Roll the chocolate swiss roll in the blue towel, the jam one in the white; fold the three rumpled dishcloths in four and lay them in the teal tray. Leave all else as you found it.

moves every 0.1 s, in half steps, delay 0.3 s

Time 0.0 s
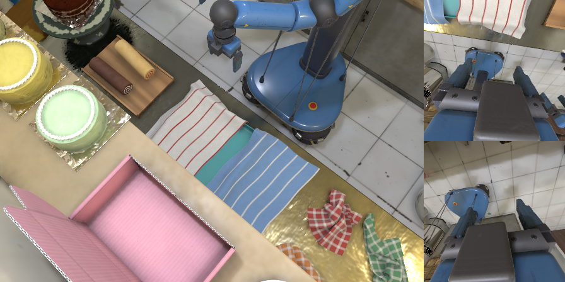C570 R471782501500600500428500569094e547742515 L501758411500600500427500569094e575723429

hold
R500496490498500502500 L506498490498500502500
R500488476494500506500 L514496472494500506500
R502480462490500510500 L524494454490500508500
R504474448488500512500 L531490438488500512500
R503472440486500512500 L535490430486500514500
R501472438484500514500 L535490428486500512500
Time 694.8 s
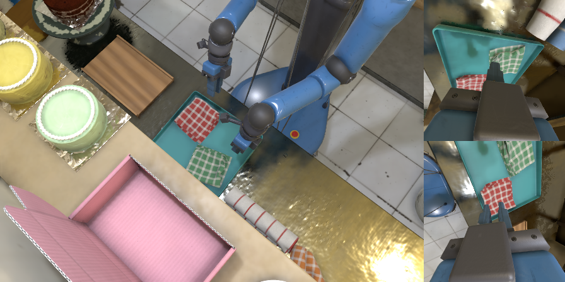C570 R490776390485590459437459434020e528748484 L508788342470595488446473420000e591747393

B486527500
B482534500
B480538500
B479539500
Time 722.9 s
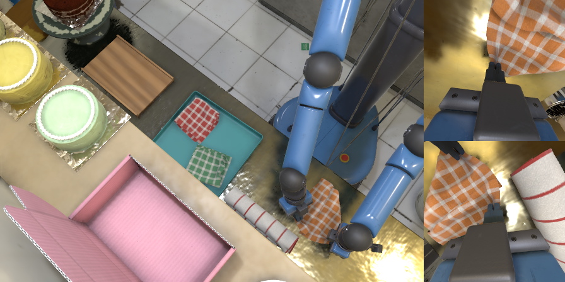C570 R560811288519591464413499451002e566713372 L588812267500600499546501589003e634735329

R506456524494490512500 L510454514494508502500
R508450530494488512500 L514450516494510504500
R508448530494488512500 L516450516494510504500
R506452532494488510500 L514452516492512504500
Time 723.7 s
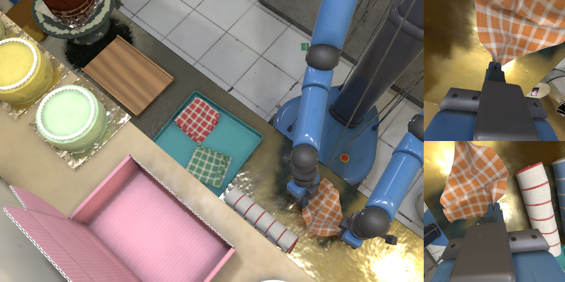C570 R562794298511591460422483440002e574736398 L592796272495600492556510582002e642742340

R508456540496490506500 L514454524492512504500
R508458540498490504500 L514456526494512504500
R508460540498492504500 L516460526494510506500
R510462540496496504500 L518464528494508506500
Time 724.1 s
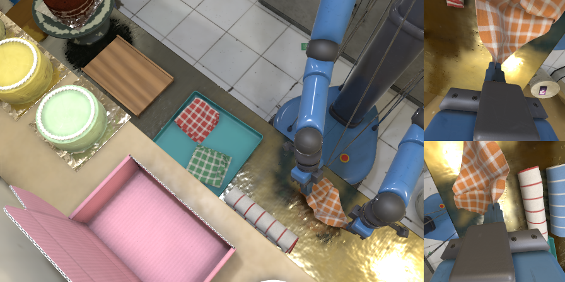C570 R563784306511590458429477433002e576741407 L595785277489599487563517576002e648745346

R514464542496498506500 L518464530494504506500
R516464544496500506500 L518462532494504506500
R516464544494500506500 L518462536494504506500
R516464546494500506500 L518464540494502506500
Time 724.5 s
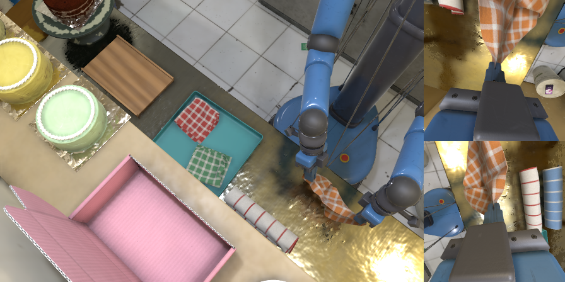C570 R566775315510589456433473431002e578744414 L599776283484597483567523571002e652747352

R518464548494502506500 L520466542494502504500
R520468548494502504500 L520468542494502504500
R520472548496502504500 L520470544496502506500
R522476548496502504500 L522476546498502504500
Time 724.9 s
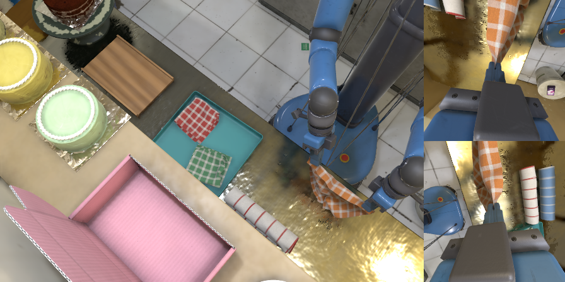C570 R569767325505588452434467432002e581747424 L603768291479595479567530568002e657748359

R522482550496502504500 L524482546498500502500
R524490550498502502500 L524490546498500502500
R526498550500502500500 L524498548
R526508552 L524508550500502500500
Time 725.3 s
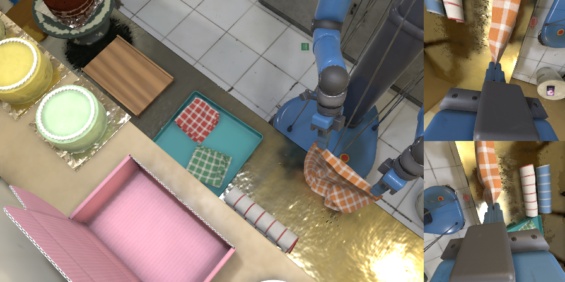C570 R574761336502586449434462435002e584748434 L608762301476594476567534566002e663749367

R528516554 L526516552
R530522552502502498500 L528522550502502498500
R528528548 L526526546502502498500
R522534538504502496500 L520534536504502496500
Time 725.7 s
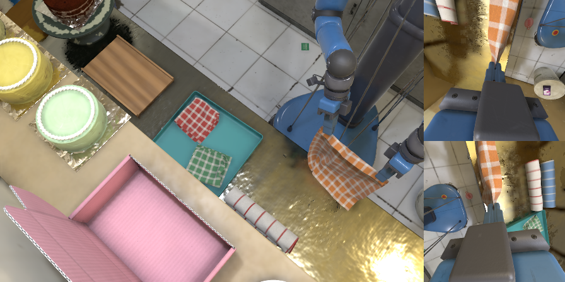C570 R580761347500586448434462436002e586748446 L614762311475594476567535565002e671748377

R518542528506502492500 L514544526506504494500
R514554520510502488500 L510554516510504490500
R512560514514502486500 L508560512514502486500
R506562510516502484500 L504562506516502484500
